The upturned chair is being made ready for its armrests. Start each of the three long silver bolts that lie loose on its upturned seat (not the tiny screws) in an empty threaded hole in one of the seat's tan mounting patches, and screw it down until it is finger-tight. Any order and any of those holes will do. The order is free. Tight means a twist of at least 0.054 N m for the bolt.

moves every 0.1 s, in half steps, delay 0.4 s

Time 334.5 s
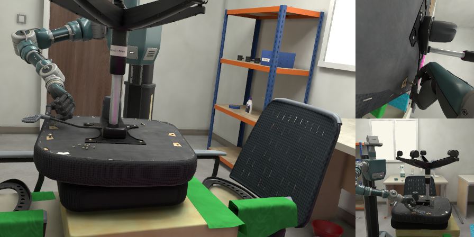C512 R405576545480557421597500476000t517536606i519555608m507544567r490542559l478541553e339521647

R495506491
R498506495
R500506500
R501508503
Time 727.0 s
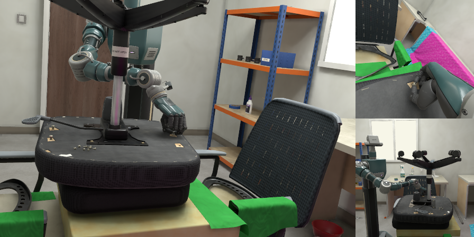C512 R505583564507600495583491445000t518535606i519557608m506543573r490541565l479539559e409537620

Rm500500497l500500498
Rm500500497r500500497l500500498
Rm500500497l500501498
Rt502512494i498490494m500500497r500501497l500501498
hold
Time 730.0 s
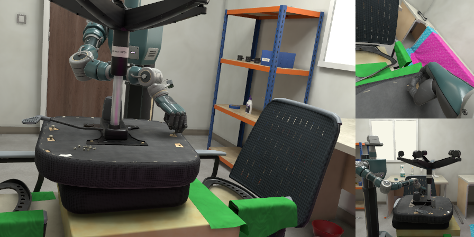C512 R506581565506600496583492445000t529547599i519554610m506545562r490543556l478542551e408536619

R495484496t489485507i499508496
R495482496t493484506i498512495
Rt496489503i498509498m500501503
R499498502t498495501i499503501m500500502r500500502l500500502
R501498503m500500502
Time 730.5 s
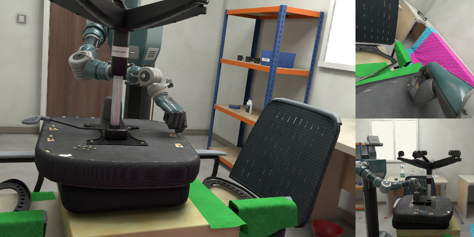C512 R505580565507600495583492445000t521540605i519557608m506544569r490541561l479540555e408535619

Rt500500499r500500502
Ri500499500m500500502r500499501
Rr500499501l500499501
Rm500499501
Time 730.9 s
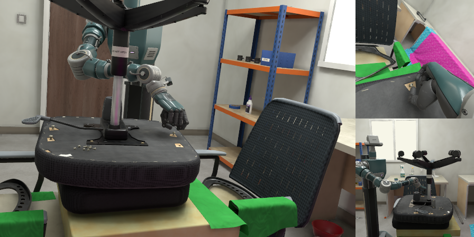C512 R505579564507600495583491445010t517530607i517565608m506544572r490541564l478540558e408535619

hold
R499500502t500502500i500497500l501500500
R500508500501502498500i500498499
R501516498t500506498i501495498m500500498r500500498l501500498
R500518500t500500499i500499500m500501500r500500501l500500501
R501514503t500504498i501495498m500500499r500500499l500500499
R501510503t500498501i500501501m500500501r500500501l500500501
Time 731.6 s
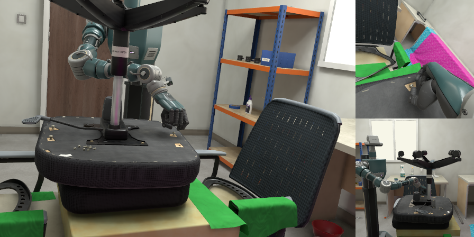C512 R505579564507600495583491445008t518530606i518564608m506543574r490540566l478539559e408535619

R501508503t500501500i500498499
Rt500498502i500502502m500500501
Ri500501501
R499498502
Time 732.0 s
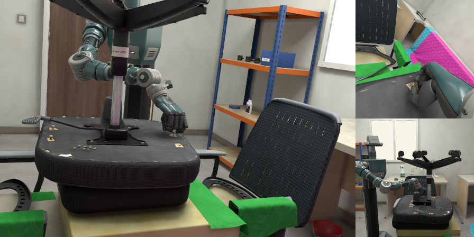C512 R505582564508600495582491444003t518534605i518560606m506543573r490540565l479539559e409537620

hold
hold
Rt500505500i500495500
hold
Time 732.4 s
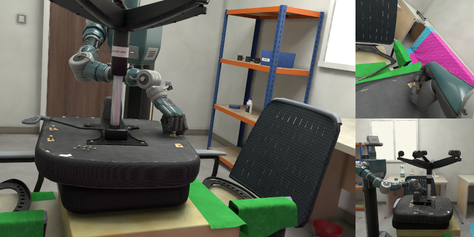C512 R505583564508600495582491444005t518532607i518561608m506543574r490540566l479539559e409537620

Ri500495500
Rt500498499i501495500
Rt500501498i501497498
Rt500506496i501494496m500500497r500500497l500500498
Rt501508496i501493495l501500497
Ri501494496m500500497r500500497
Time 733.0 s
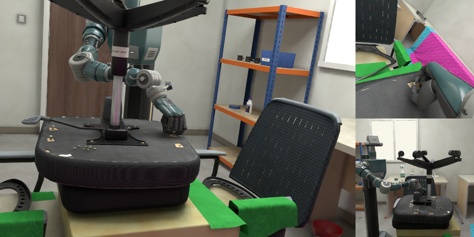C512 R505583564508600495582491444000t518535607i518557608m506543574r490540566l479539559e409537620

Rt501508496i501492496m500500497r500500497l501501497
Rt501508497m500500497
Rm500500497r500500497l500500498
Rm500500497r500501497l500500498
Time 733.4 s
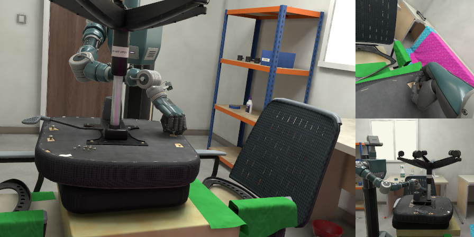C512 R505583564508600495582491444000t518536606i519556607m507543571r490540563l479539557e409537620

hold
Rm500500497r500501497l500501498
hold
hold
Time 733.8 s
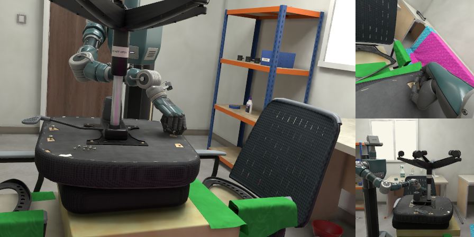C512 R505583564508600495582491444000t518536606i519556608m507544567r490540560l479540554e409537620

Ri502492496m500501498r500501499l500501499
hold
hold
Ri501492495r500501499
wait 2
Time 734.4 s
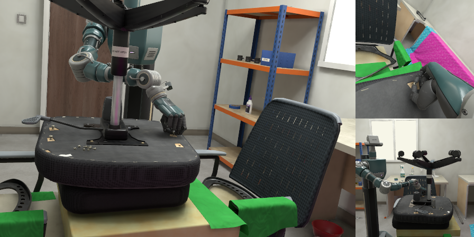C512 R505583564508600495582491444000t518536606i519556608m507544563r490542557l478541551e409537620

Rt501510495i501490494
Rt501511494i502489493
Rt501512494i502488493
hold
Ri502488493
hold
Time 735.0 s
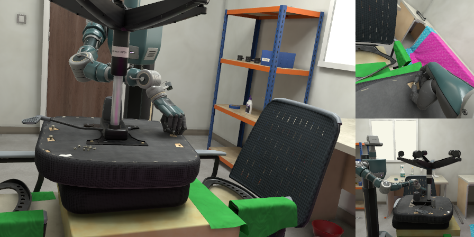C512 R505583564508600495582491444000t518536606i519555607m507545563r490543556l478541551e409537620

hold
Rt509511494i501488492
hold
hold
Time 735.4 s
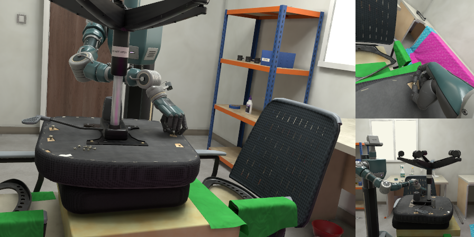C512 R505583564508600495582491444000t516537606i521555607m507545563r490543556l478541551e409537620

Rt506511494
Rt505510495i502489493
Rt503503498
Rt500505498i501495497
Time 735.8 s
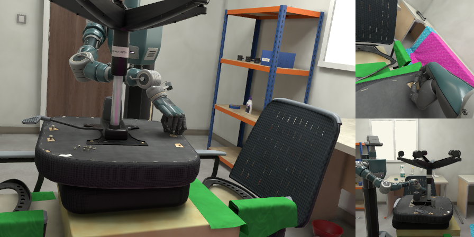C512 R505583564508600495582491444000t523536606i519555607m507545563r490543556l478541551e409537620

Rt498504498
Rt497504498
hold
Ri500494496
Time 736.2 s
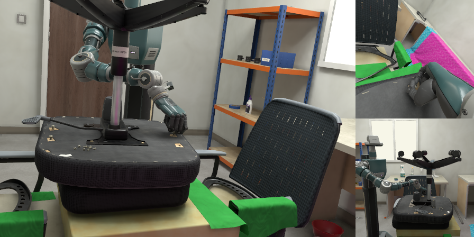C512 R507583564508600495583491444000t529543602i520551605m507545563r490543556l478541551e409537620

Ri500496498
Rt491492504i499507503m500499508r500498507l501498506
Rt491487505i498513503
Ri497513502
Rt493490502i498507500m499500505
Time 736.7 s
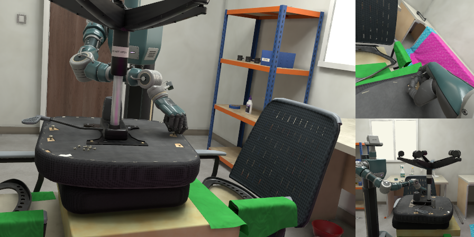C512 R507583564508600495583491444000t528544602i520551605m507545563r490543556l478541551e409537620

Rt496496500i500500499r500500502l500500502
Rt498500500i500497500m500500503
Rt500501500r500500502l500500502
Rr500500502
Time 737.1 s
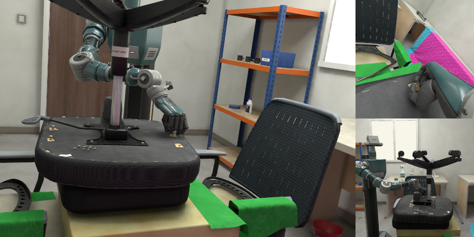C512 R505583564508600495582491444006t519533607i517564608m507543571r490541563l479539557e409537620

R499500502
hold
hold
hold
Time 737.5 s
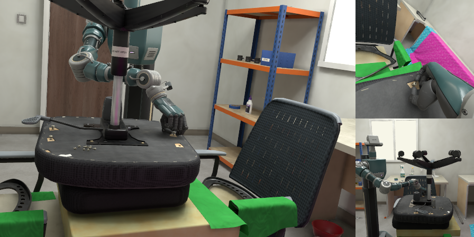C512 R505583564508600495582491444006t517531607i518562608m506543574r490541565l479539559e409537620

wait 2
Rt501504500i501494500
R499498502
Ri501494500
Rt500499500i501494500
Rt500501498i501497497m500500499
Rt500505496i501494495m500500497r500500497l500500498
Rt501508495i502492494l501500497
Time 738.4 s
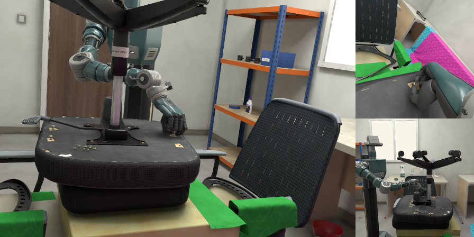C512 R505583564508600495582491444001t518534607i519558609m506543574r490541566l479539559e409537620

Ri501492495m500500497
R500498504t501508497i501491496m500500497r500500497l501501497
Rm500500497
Rm500500497r500500497l500500498
Rm500500497r500500497l500500498
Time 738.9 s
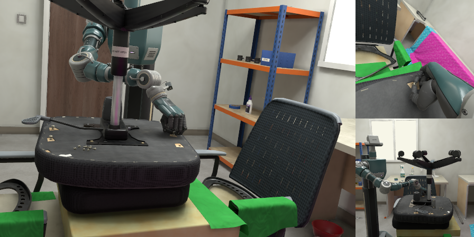C512 R505583564508600495582491444000t518536605i520555607m507543571r490541563l479539557e409537620

Ri502491495m500500497l500500498
Rm500500497r499501497l500501498
hold
Rm500501498l500501498
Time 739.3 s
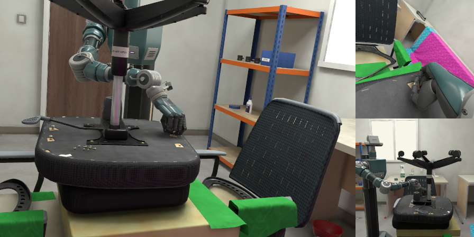C512 R505583564508600495582491444000t518536605i519555608m507543568r491541560l479540555e409537620

hold
Rr500501499l500501499
hold
hold
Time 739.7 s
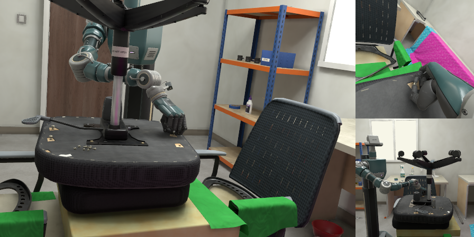C512 R505583564508600495582491444000t517536605i520555608m507544564r490541557l479541552e409537620

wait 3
Rt501505497i501496497m500500501r500500501l500500501
Rt500498500i501504500m500500502r500499502
Rt499498500m500500503r500499503l500499502
Rt497498500i503503500m500500503l501499502
Rt494500500i505500500r500500502
Rt493501500i507498500m500500502r500500502l501500502
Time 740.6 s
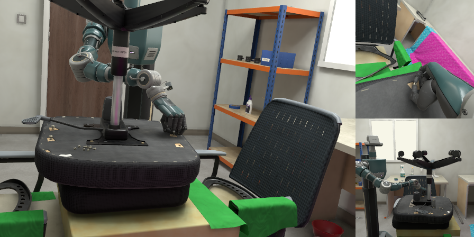C512 R505583564508600495582491444000t517536605i520556608m507544564r490542557l478542551e409537620

Rt495502500i504497500
Rt500505499i500494499m500500502
Rt505509497i495490496r500500501
Rt507511496i493488495
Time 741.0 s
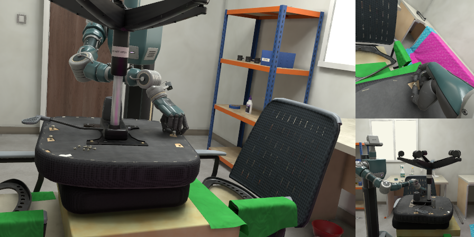C512 R505583564508600495582491444002t512534605i526558608m507544567r490541560l478541554e409537620

Rt508508497i495491495l500500501
Rm500500501
Rr500500501
Rt507509495i500492495
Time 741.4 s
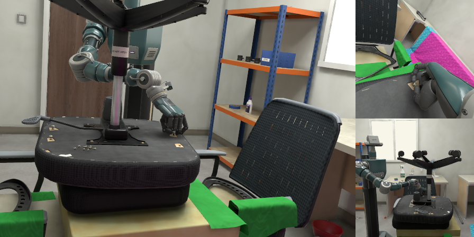C512 R505583564508600495582491444000t511538605i526552607m507544569r490541561l479541555e409537620

hold
hold
Rt505510494i499490493
Rt505511494
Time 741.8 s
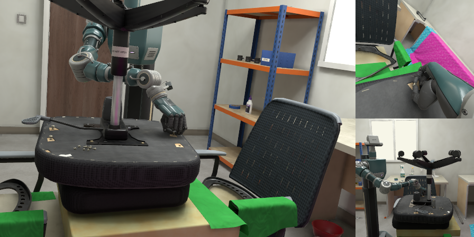C512 R506583564508600495582491444000t515536606i520554608m507544570r490541562l478541556e409537620

Ri498490494
Rt502498500i497501500
Rt502497500i497504500
Ri498504499
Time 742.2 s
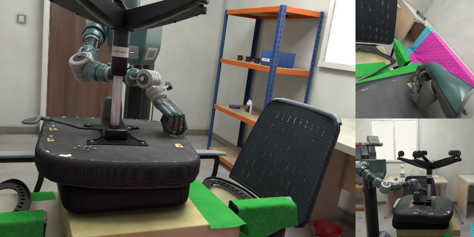C512 R505583564508600495582491444000t518537605i522555608m507544570r490541562l478541556e409537620

Rt498499499i501503499
Rt494500500i506501500
Rt490501500i508498500
Rt491502500i507497500
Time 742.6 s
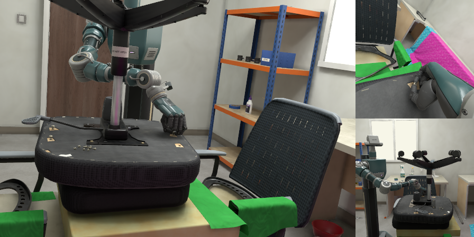C512 R505583564508600495582491444002t520534605i518558609m507544570r490541562l478541556e409537620

Rt496503500i503495499
Rt503507498i498492497
Rt507511496i494489495
Rt508508497i494490495
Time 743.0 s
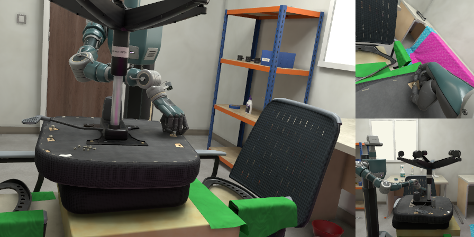C512 R505583564508600495582491444001t511535605i526558608m507544570r490541562l478541556e409537620

Ri496492496
hold
Rt507508496i495492495
Rt507508495i495492494
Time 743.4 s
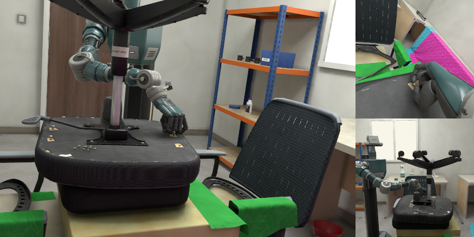C512 R505583564508600495582491444000t512539605i524553607m507544570r490541562l478541556e409537620

hold
Rt507509495
Rt507509495i496491495
hold
